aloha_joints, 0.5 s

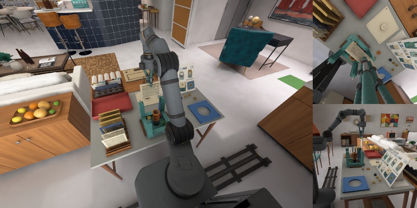R joints 18 -16 32 58 -35 109 -125, 623 -61 357, -1 1 -100, 100 -4 -1, 11. Torso joints 800. Base. Camera 14 138 853, 62 -25 -74, -37 -93 0
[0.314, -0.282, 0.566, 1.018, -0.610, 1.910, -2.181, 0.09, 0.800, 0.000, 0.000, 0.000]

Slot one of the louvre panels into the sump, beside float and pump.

[0.340, -0.314, 0.556, 1.124, -0.543, 1.764, -2.132, 0.00, 0.800, 0.000, 0.000, 0.000]
